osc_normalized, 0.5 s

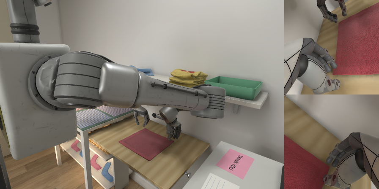R 700 -93 765, 0 1 -100, 99 12 0, 26, tips 15 29 134, 25 72 136, 7 72 135, -11 72 132. L 684 149 774, 8 2 -100, -51 86 -2, 26, tips 15 -30 134, 25 -72 135, 6 -73 135, -12 -73 132. Base. Camera -69 -563 1299, 70 66 -29, 69 -72 2

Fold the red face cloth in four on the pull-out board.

[0.011, 0.016, -0.022, -0.024, -0.011, -0.035, 0.49, 0.000, 0.000, 0.000, 0.000, 0.000, 0.000, 0.000, 0.000, 0.000, 0.000, 0.000, 0.000, 0.031, -0.047, -0.023, -0.042, 0.095, 0.454, 0.50, 0.000, 0.000, 0.000, 0.000, 0.000, 0.000, 0.000, 0.000, 0.000, 0.000, 0.000, 0.000, 0.000, 0.000, 0.000]
